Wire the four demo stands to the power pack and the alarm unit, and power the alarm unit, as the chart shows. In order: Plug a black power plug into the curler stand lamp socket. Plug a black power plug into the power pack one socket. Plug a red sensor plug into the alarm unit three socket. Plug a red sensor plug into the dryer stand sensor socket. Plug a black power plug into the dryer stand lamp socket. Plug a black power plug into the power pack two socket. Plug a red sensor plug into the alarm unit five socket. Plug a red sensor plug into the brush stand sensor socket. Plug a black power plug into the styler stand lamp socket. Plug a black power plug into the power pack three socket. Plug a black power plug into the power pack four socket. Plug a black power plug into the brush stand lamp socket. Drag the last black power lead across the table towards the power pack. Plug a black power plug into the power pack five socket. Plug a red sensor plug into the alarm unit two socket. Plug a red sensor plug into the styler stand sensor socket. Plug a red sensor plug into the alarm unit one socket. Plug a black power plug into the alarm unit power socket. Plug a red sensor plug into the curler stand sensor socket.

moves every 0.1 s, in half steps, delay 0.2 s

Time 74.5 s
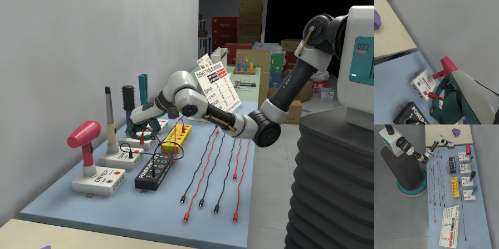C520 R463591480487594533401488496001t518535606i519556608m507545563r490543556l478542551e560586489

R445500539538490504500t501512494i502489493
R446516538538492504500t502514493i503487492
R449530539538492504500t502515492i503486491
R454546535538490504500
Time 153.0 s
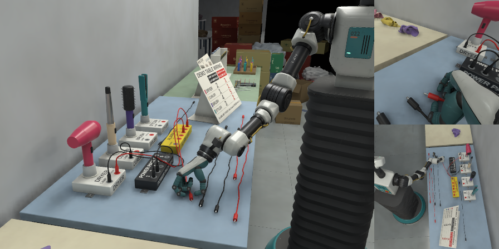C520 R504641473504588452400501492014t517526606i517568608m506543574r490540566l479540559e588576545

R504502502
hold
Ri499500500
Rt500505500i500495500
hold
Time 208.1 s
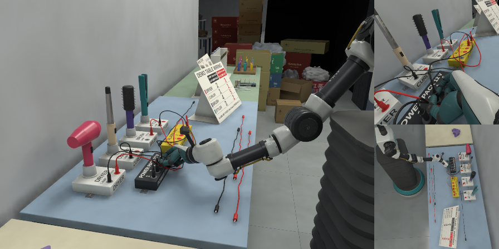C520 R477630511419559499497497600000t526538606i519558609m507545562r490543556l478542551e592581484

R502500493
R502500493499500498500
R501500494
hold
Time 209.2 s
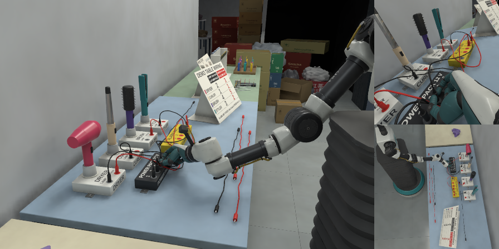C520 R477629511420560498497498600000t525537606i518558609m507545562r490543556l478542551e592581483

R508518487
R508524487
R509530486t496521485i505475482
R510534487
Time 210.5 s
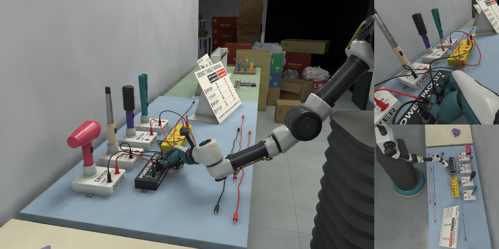C520 R477631510419559499497498600000t526538606i518558610m507545562r490543556l478542551e592581483

R501502492
hold
R502502493
hold
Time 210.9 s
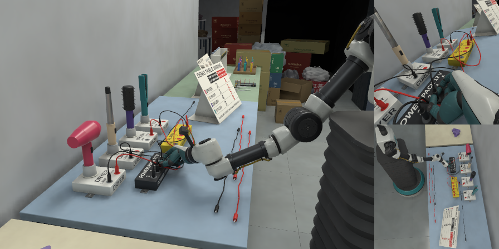C520 R477630510420560499497498600000t525538606i518558610m507545562r490543556l478542551e591581483

hold
R502506489
R502508486
R505514484
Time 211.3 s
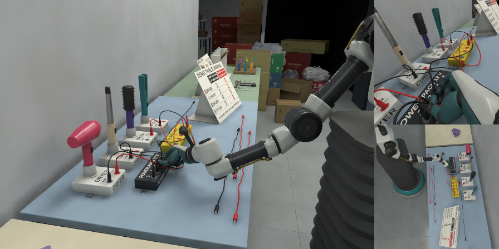C520 R477630510420560499497498600000t525538606i518558610m507545562r490543556l478542551e591581483

R505518484
R507524482
R508530484
R508534484
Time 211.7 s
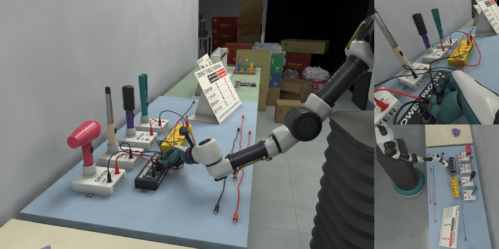C520 R477630510419559499497497600000t525538606i518558610m507545562r490543556l478542551e591580483

R509536486
R509536486
hold
hold
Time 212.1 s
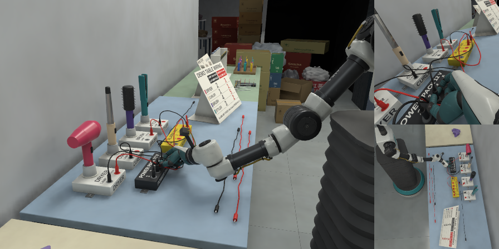C520 R477631510419558499497497600000t526539605i518559610m507545562r490543556l478542551e590580484

hold
hold
R507522490
R504512492
R502502496
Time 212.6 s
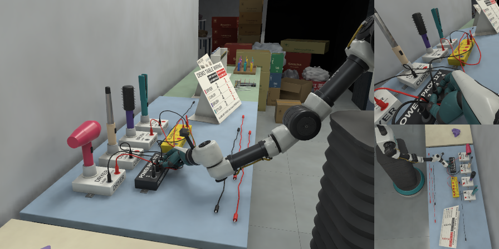C520 R477631510419559499497497600000t526539605i518559610m507545562r490543556l478542551e590580484

R502496499t497519487
R502494499t496513491i504482487m500499503r500499502l500499501
Rt495500498i501495495m500499506r500499504l500499503
R502498496t493491502i499506498m500498508r500497507l501497506
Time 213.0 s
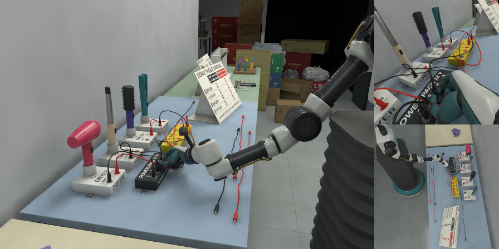C520 R477631510420560498496498600000t526539606i518558610m507545562r490543556l478542551e591581483

Rt494490501i499508499m500500506r500498507l501498507
Rt493491501i499508500m499501504r500499505
Rt493493500i499504500m500500502
Ri500501500m500500502r500500502
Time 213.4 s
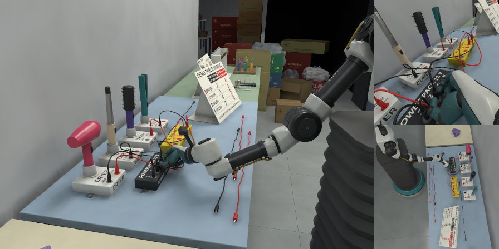C520 R476631510420560498496498600006t521532606i518562607m507544570r490540563l479539557e591581483

Rt494497501i500499500
R503496500499496498500t496498501m500500502
R501492502500494497500
R501490502499490496500
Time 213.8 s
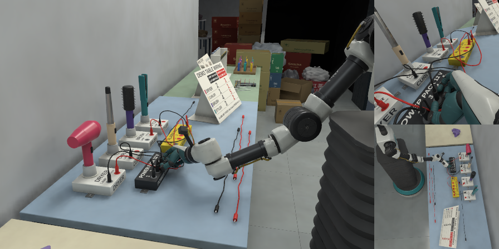C520 R476630511420560498496499600013t517527606i517566608m506544573r490540566l479539559e591581483

R501488502499488496500t498500500
R501486502499490496500
R500486500498492497500t500501500
R499490498499494498500
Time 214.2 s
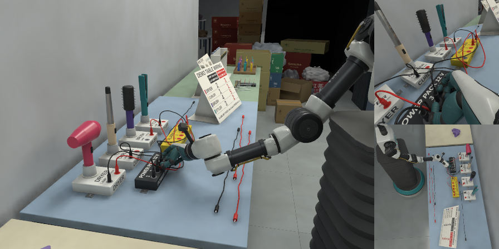C520 R476629511422563491489500599013t515527606i517566608m506544574r490540566l479539559e593582484

Rt502501500
Rt502501500
Rt502501500
hold
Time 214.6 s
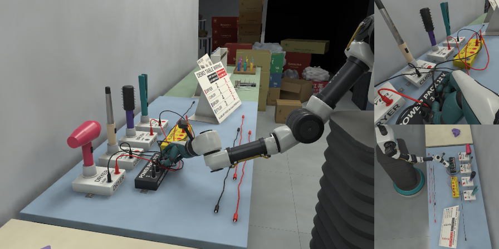C520 R476628511424564488486501599012t516528606i517566608m506544574r490540566l479539559e594582484

hold
R504496495
R504496492t501505500i501495500
R504496492
Rt500504500i500495500
Ri500495500
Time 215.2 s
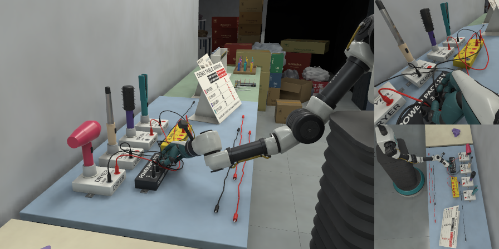C520 R476628510424563488486501599008t517531607i518563608m506544574r490540566l479539559e594583484

Rt500501500i501495500
Rt500502500i500501500
Rt500499499i500499499
Rt501503497i501495497m500500498r500500498l500501499
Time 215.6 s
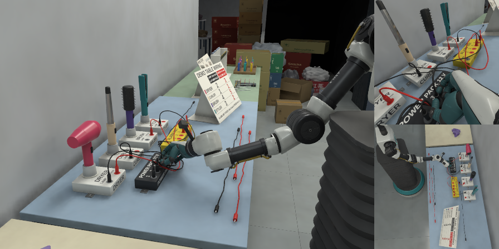C520 R476628510424563488486501599003t517533607i518558608m507544574r490540566l479539559e594583484

Rt501506496i502491495m500500497r500500497l501500497
Rt501508496i502491496m500500497l501501497
Rt500508497i501491496m500500497r500500497
Rm500500497r500500497l501500498
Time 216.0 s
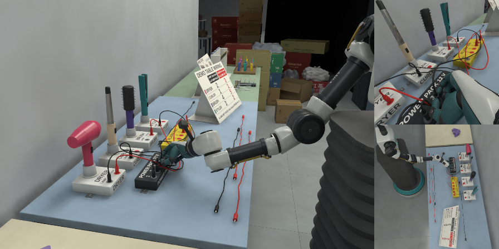C520 R476628510424563488486501599002t518534605i519557607m507544573r490540564l479539558e594583484

Rm500500497l500500498
Rt501508496m500500497r500500497l500500498
hold
Rm500500497r500501497l500501498
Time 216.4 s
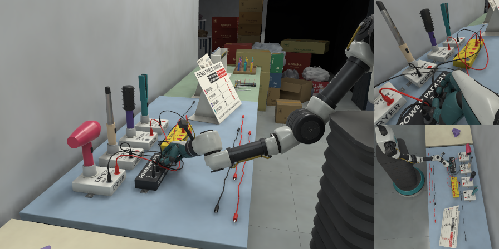C520 R476627510424563488486501599002t518534606i518557608m507544568r490540561l479540555e594583484

R502500496t501514492i503486491m500500497
R502502496t503521488i505480486
R504506495t503521487i505479485m500501498r500501499l500501499
R504512495t503522487i505478485r500501499l500501499
R504516495498500501500t502522486l500501499
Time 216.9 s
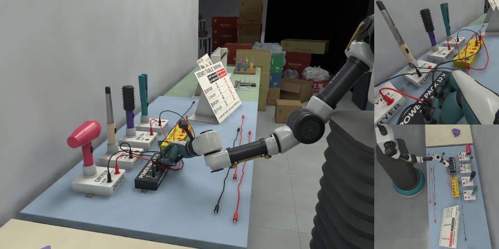C520 R476628510423563489486501599001t518535606i519558608m507544564r490541558l479541552e594583484

R505520494t502522486m500500499r499501499
R505524494
R506526495
R508526494
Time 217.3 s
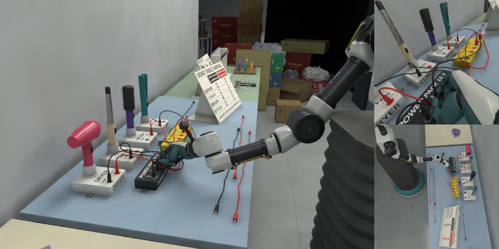C520 R476629510422562488486501599001t519535606i518558608m507545563r490542557l478542551e593582484

hold
hold
R506520491t500522486i505477483r500501499
R506520488i505476483
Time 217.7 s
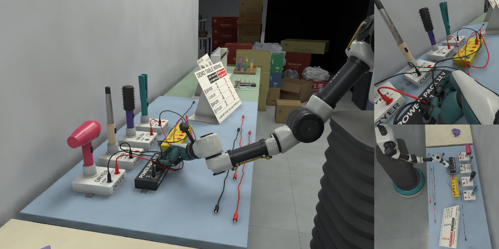C520 R476630510422562488486501599000t521536605i518558608m507545563r489542556l478542551e593582485

R505518486
R505518486t500522485
R505520486
hold
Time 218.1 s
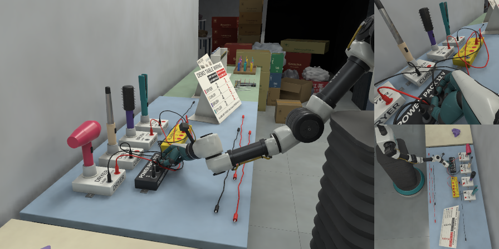C520 R476630510422562489486501599000t521536605i519558608m507545563r490543556l478542551e593582485

R505522486
R505522486
hold
hold
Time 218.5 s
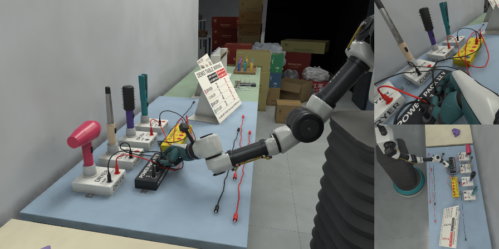C520 R476630510422562489486501599000t522538604i519559609m507545563r490543556l478542551e593582485

R507512492
R506506495
R503498498i505475481
R503492500t499520487
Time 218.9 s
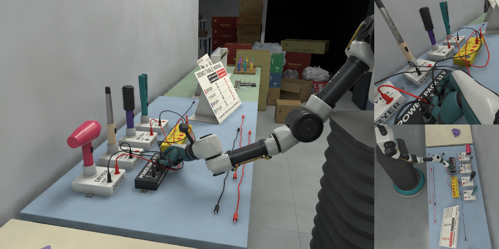C520 R476630510422562488486501599000t522538604i519559609m507545563r490543556l478542551e593582485

R503492500500500500500t498514492i503481487m500499503r500499502l500499501
Rt497502498i501495495m500499506r500499504l501499503
Rt497493502i499506498m500499510r501497507l501498507
Rt497491503i499508499m500500509r500498507l501498506
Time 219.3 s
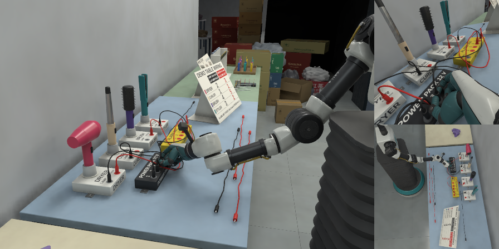C520 R476630510423563488486501599000t521537605i519558609m507544564r490542557l478541552e593582484

Rt497491503i498508500r500499505
Rt498494501i499503501r500500502l500500502
R500496497t498496499r500500502
Rt498493499i499503500l500500501
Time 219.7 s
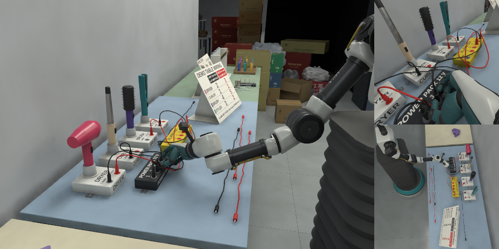C520 R476629510423563488486501599010t518529607i518565608m507544574r490540564l479539558e594582484

R500492497t499493499i500504500
R500490497t499494500
R502490496i500501500
R503490498t500499500
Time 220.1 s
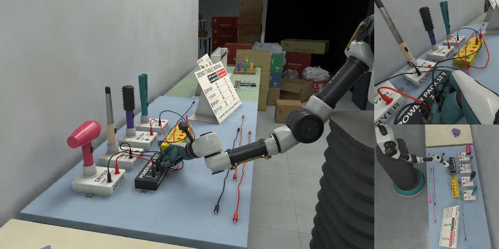C520 R476629510423563488486501599020t516522606i517569608m507544574r490540566l479539559e594582484

R503490498t501503500
R502490499t501504500
hold
hold
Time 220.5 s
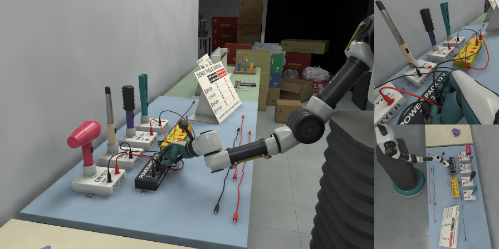C520 R476628510423563488486501599020t516521606i517570608m507544574r490540566l479539559e594583484

hold
R503498498t501504500i501495500
R504500499
Ri500495500
Rt500502500i500495500
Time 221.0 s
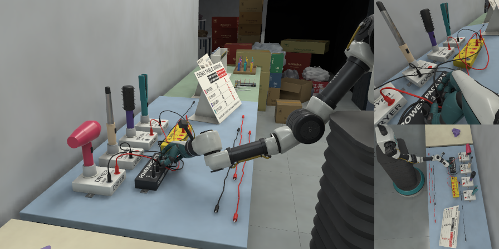C520 R476627510423563488486501599017t517524606i517569608m507544574r490540566l479539559e594583484

R502498499t500502500i500495500
Rt500503500i501495500
Rt500503500i501495500
Rt500504500i501495500
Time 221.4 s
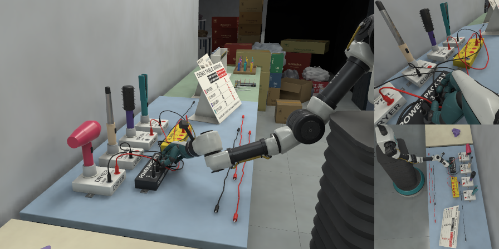C520 R476628510423563488486501599009t517529606i518561608m507544574r490540566l479539559e594583484

Rt500504500i500495500
Rt500504500i500499500
Rt501504498i501494497m500500499r500500499l500500499
Rt501510495i502489493m500500497r500500497l501500497
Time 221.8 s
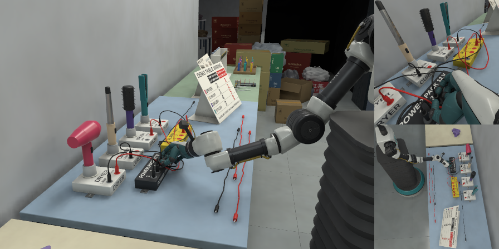C520 R476628510423563488486501599003t517532607i519557609m507544574r490540566l479539559e594583484

Rt502515491i503484489
Rm500500497r500500497
R502496496t502515492i504483490m500500497r500500497l501500498
R502494496m500500497l500500498
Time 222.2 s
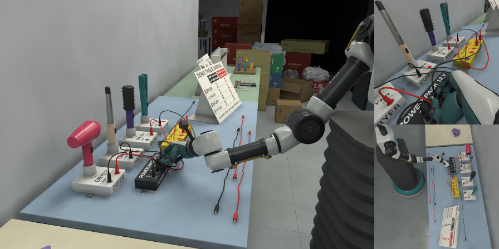C520 R476628510423563488486501599002t518534606i519556609m507544572r490540563l479539557e594583484

Ri503483489m500500497r500500497l500500498
R501494494t502515491m500500497r500500497l500500498
R502498493
R502502493m500500497r500501498l500501498
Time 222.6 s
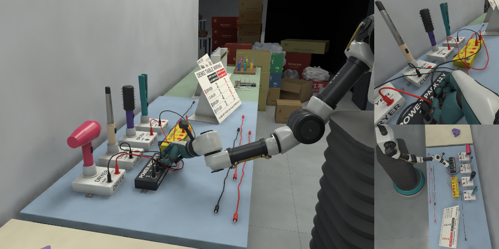C520 R476628510423563488486501599001t517534607i518556609m507544568r490540560l479539554e594583484

R504506495
R504508495m500500497r500501498l500501498
hold
R504508495
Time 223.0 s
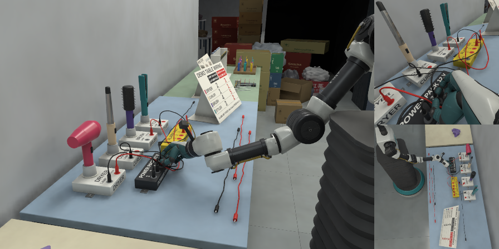C520 R476628510423562488486501599001t517534606i519556609m507544565r490540558l479540552e594583484

Rm500501499r499502499l500501499
hold
hold
R504510495t503521487i505478483r500501500
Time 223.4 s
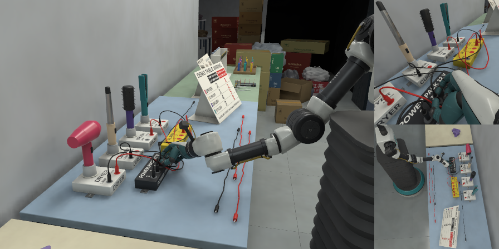C520 R476628510423562488486501599001t518534606i519556609m507544563r490541556l478541551e594583484

R504512495t503524485i505476480
R505516494t504525484i506475480
R505520494
R505524494
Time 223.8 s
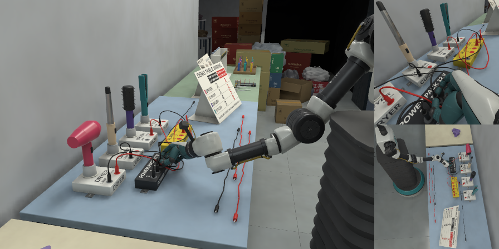C520 R476628510423562488486501599002t518534606i519557609m507545562r490543556l478542551e594583484

R507528492t503525483
R507530492
R507530490
hold
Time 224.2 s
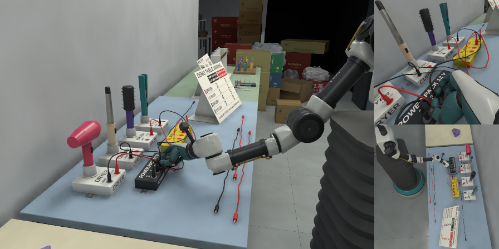C520 R476630510422562489486500599002t520534606i519557609m507545562r490543556l478542551e593582485

hold
R504510495
R503498498
R503496498t500519489i504481486m500499503r500499502l500499501
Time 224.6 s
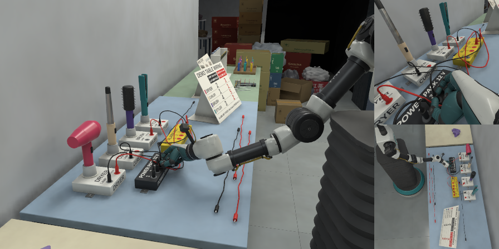C520 R476630510422562489486500599002t520535606i518557609m507545562r490543556l478542551e593582485

Rt499506496i501495494m500498507r500499504l501499503
R505498496t498496501i499506498m499500508r500498508l501498507
R509496498t498494500i499508498m499501507l501499505
R514488502t498493501i499508500m500500502l500499503
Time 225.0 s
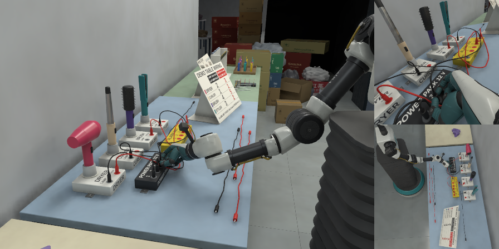C520 R476630510423563488486501599001t519535606i518558608m507543569r490541560l479540554e594583484

R518478504t498495500i499504500m500500502r500500502l500500502
R522466506502500496500t499498500m500500502r500500502
R526458508504500492500t500501500i500499500l500500502
R527448512506496488500m500500502
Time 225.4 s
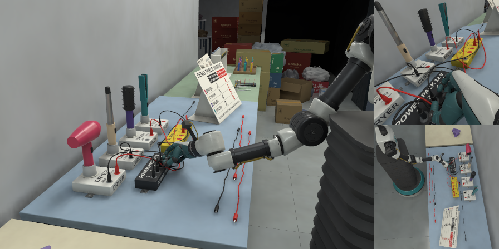C520 R480627511424564488486501599012t517528607i517566607m506544572r490540565l479539558e598585483

R527446519506492485500
R526442531510490483500
R529442541513490480500t500499500i500501500
R534442555516486478500
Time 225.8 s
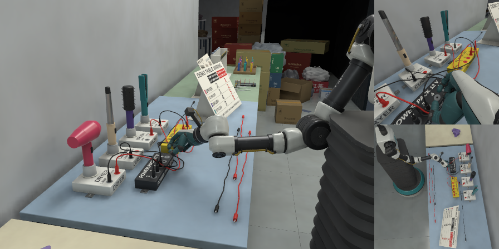C520 R485618515430570488482499598011t517529607i518565608m506544574r490540566l478539559e602587483

R541444567517484477500
R546450578517482482500
R550454585519480488500
R553462590520478490500
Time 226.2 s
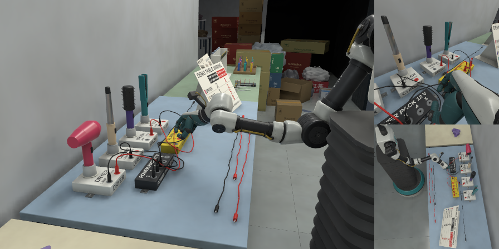C520 R494606530444582490470491595012t517528607i518566608m506544574r490540566l478539559e605589493

R556468591519478488500
R556474591520480483500
R556480588523480477500
R555486586525478476500
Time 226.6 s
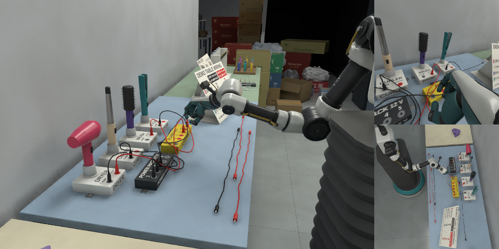C520 R505600549453588493454482587012t517528607i518566608m506544574r490540566l478539559e614589514

R556490583523478475500
R556494583522480476500
R556498583522480476500
R557502582523478475500
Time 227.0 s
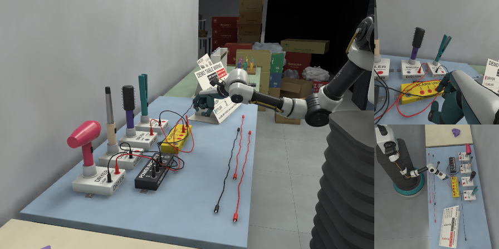C520 R517599568469595503438478575012t517528607i518566608m506544574r490540566l478539559e624582533

R558506579523478475500
R559510578523480475500
R559516578523480477500
R562520578523478477500
